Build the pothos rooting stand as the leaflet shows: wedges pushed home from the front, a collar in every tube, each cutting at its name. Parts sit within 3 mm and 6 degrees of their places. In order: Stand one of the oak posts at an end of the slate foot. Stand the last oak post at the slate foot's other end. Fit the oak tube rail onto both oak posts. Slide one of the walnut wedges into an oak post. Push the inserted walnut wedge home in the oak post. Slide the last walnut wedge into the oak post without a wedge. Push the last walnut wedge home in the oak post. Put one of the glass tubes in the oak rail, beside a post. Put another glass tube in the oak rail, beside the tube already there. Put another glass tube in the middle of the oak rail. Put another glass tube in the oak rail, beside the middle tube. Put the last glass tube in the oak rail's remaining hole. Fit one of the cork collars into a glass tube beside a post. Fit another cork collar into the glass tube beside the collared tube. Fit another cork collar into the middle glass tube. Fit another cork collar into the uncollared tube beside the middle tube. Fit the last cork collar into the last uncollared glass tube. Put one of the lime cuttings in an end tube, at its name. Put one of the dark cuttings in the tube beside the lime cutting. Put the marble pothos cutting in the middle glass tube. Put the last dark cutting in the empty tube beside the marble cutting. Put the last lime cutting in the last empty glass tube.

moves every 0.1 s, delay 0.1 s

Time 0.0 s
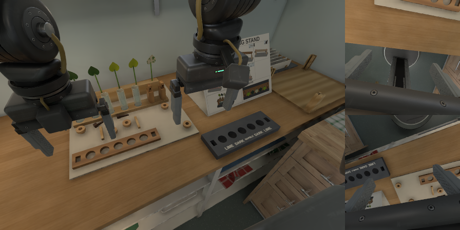C544 R517562314500600500407500464110e580487323 L454570300500600500594500535110e408478260 E480545

hold
R500498500 L500498500
R500494500e500494500 L500494500e500494500
R500488500e500488500 L500488500e500488500
R500482500e500482501 L500482499e500482501
R500478499e500478500 L500478499e500478500
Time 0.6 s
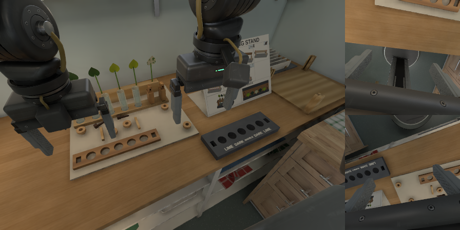C544 R517562315500600500407500464110e581486323 L454570301500600500594500535110e408477260 E480545

R500473499e500475498 L500473500e500475498
R500471500e501475497 L500471500e500475497
R500474500e500476498 L500474500e500476498
R500476500e500477500 L500476500e500477499
